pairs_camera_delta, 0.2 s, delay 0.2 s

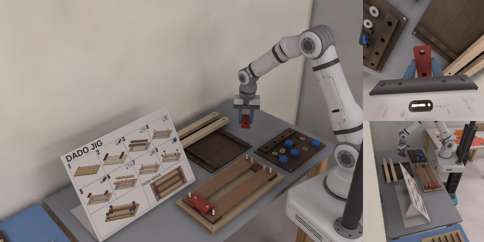R 285 -3 1767, 3 83 56, -99 -3 11, 37. Base. Camera 1922, -4 -84 -55

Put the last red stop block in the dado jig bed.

position x=+8 y=+47 z=-75 rotation rx=-0.9 ry=-14.0 rz=-9.8 grip=-37 | base forward=+0 left=+0 turn_left=+0.0
